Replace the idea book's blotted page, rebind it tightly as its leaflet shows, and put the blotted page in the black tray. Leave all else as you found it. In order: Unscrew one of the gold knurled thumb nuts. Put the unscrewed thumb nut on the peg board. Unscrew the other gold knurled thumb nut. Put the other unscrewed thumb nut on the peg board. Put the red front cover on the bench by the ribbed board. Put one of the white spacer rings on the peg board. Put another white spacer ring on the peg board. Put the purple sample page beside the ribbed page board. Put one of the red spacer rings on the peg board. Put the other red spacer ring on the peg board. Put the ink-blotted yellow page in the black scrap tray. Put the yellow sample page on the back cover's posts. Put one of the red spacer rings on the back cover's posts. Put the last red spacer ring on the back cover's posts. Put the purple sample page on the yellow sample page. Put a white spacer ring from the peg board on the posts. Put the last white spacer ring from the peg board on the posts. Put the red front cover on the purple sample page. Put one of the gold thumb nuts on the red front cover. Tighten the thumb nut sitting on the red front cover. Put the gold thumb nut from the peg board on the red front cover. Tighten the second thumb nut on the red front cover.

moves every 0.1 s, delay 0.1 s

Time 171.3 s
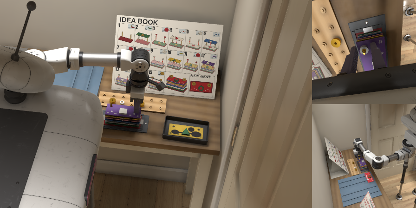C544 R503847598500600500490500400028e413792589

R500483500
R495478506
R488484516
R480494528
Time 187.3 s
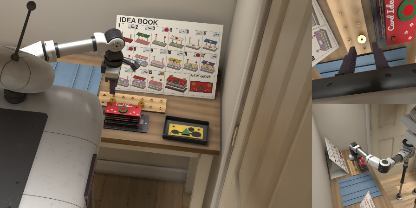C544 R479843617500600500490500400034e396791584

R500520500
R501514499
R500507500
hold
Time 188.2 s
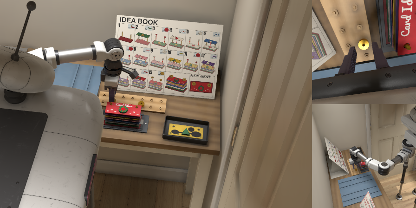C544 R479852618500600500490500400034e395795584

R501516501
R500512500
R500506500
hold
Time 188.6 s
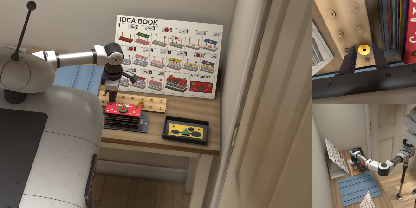C544 R479858618500600500490500400034e396798584

R500501500
R500500500500500500475
hold
hold
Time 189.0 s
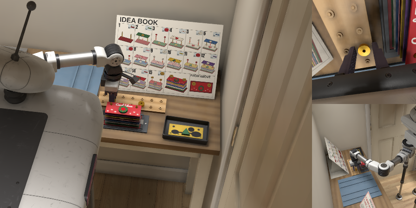C544 R479859618500600500490500400034e396798584

hold
hold
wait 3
R500492500
R500484499
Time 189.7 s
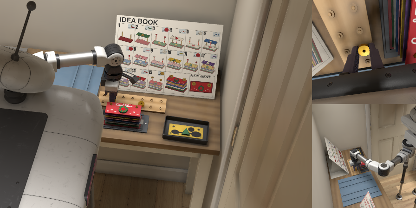C544 R479859618500600500490500400022e396798584

R500475496500499500500e499491499
R499470492
R499466485500497500500
R499465477500495500500
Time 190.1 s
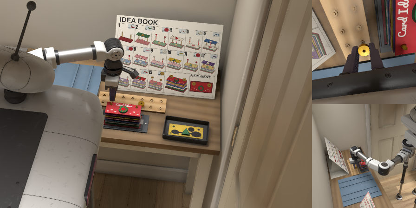C544 R479850617500600500491500400022e395795584

R499467470500494500500
R499472468499494500500
R499481472499495500500
R499489479499496500500
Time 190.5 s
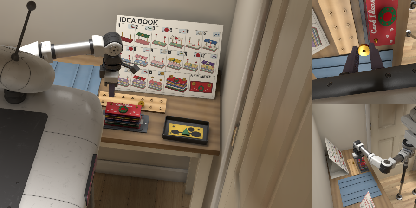C544 R479836606500600501499501400022e392787582

R499495488
R500499496500499500500
hold
hold
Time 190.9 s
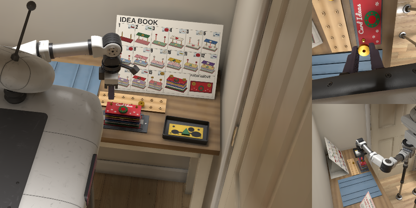C544 R479834600500600500503500400022e391785581

R500500500
hold
R500506500
R501517501
R501524501
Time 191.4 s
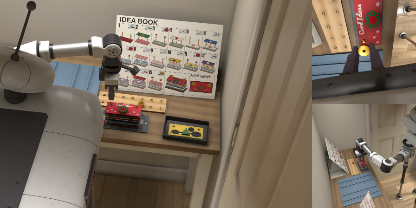C544 R479835600500600500503500400022e391785581

R501522501
R500514500
hold
R500502500
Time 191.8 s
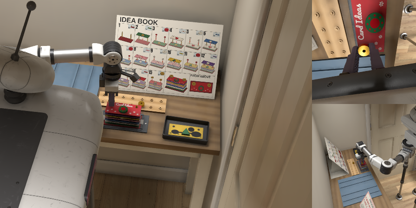C544 R479843600500600500503500400022e391789582

hold
hold
R500500500500522500500
R500500500500544500500
R500500500500555500500
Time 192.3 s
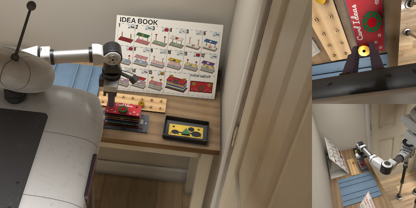C544 R479843600500600500483500401022e391790582

R500501500500555500500
R500501500500555500500
R501501500500556500500e502511502
R501501500500556500500
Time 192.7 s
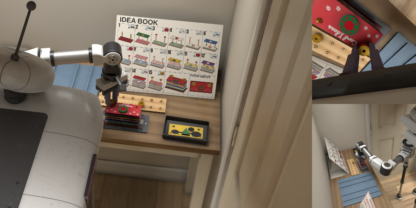C544 R479843600500600500419500442022e391793582

R501501500500556500500
R500501500500556500500
R501501500500556499500
R501501500500556500500
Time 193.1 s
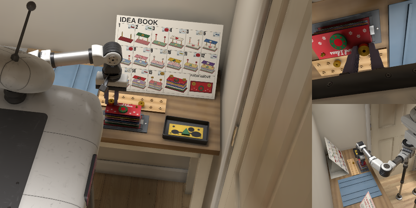C544 R479843600500600500401500517022e391796583

R501501500500556500500
R501501500500556499500
R501501500500552499510
R501501500500534500500
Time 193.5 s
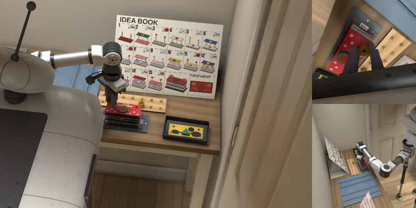C544 R479843600500600500442500581022e391798583

hold
hold
hold
hold
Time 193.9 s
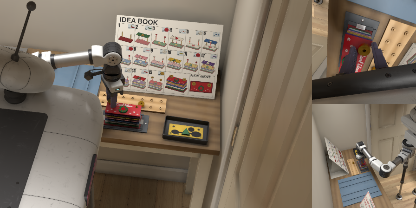C544 R479843600500600500460500592032e392799583

hold
hold
R500500500500478500500e499503500
R500500500500455500500
R500500500500443500500
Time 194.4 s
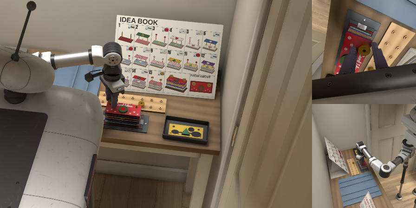C544 R479843600500600500443500582032e392799583

R500500500500442500500
R500500500500441500500
R500500500500441500500
R500499500500441500500
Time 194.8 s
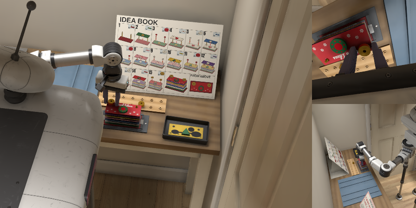C544 R479843600500600500401500514032e391797583

R500499500500442500500
R500500500500442500500
R500500500500442500500e499495499
R500500500500442500500
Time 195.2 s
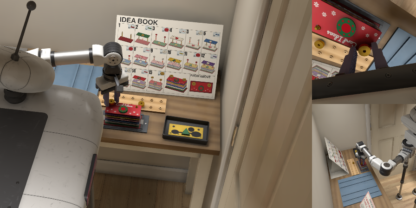C544 R479843600500600500423500437032e391794582

R500500500500442500500
R500500500500441500500
R500500500500441500500
R500500500500442500500
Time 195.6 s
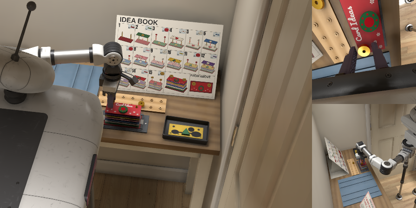C544 R479843600500600500494500400032e391791582

R500500500501442500500e498492498
R500499500501442500500
R500500500500442500500
R500500501500442500500
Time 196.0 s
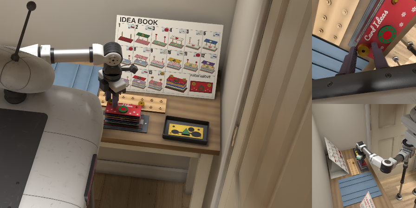C544 R479843600500600500569500427032e391787581

R500500500500442500500
R500499500500442500500
R500500500500441500500e501491498
R500500500500441500500
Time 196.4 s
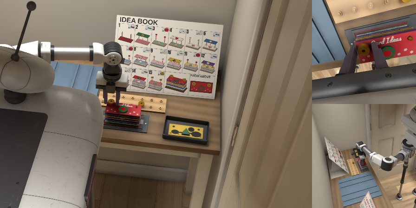C544 R479843600500600500600500501032e391782580

R501500500500442500500
R500500500500442500500
R500500500500442500500
R500500500500442500500
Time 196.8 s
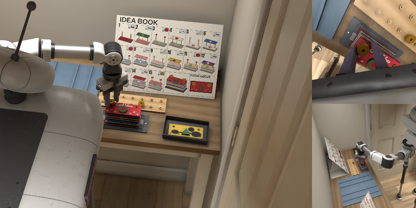C544 R479843600500600500567500574032e392777579

R500499500500446500500
R501499500500465500500e502492498
R500500500500485500500
hold
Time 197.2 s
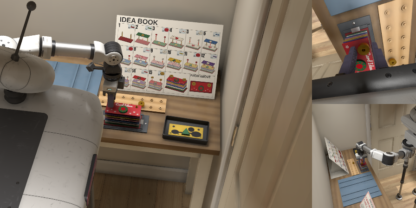C544 R479843600500600500512500599032e393771577

R500500500500500500477
hold
R500500500
hold
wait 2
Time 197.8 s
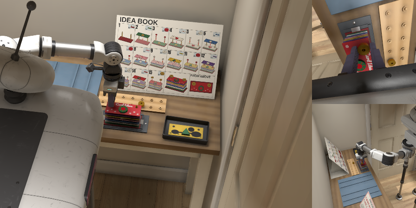C544 R479843600500600500511500599024e393771577

hold
hold
R500500500500523500500
R500500500500546500500
R500500500500558500500
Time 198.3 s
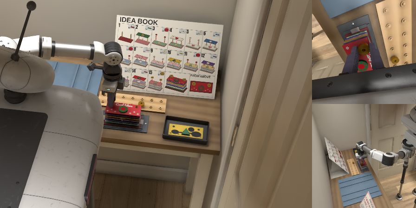C544 R479843600500600500531500595024e393772577

R500500500500558500500
R500500500501558500500
R500500501501558500500
R500501501500558500500e498517504
